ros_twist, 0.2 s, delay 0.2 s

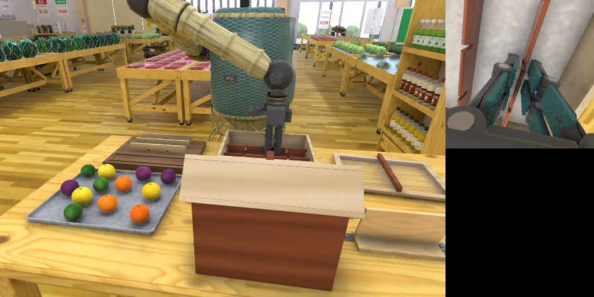R 517 298 45, 0 0 -100, -96 -30 0, 16. Base. Camera 1325 509 423, -82 -40 -42, -44 90 0

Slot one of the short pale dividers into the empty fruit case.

twist: {linear: {x: 0.001, y: 0.000, z: 0.053}, angular: {x: 0.00, y: 0.00, z: 0.00}}
gripper: {position: 0.016}
cmd_vel: {linear: {x: 0.000, y: 0.000}, angular: {z: 0.00}}
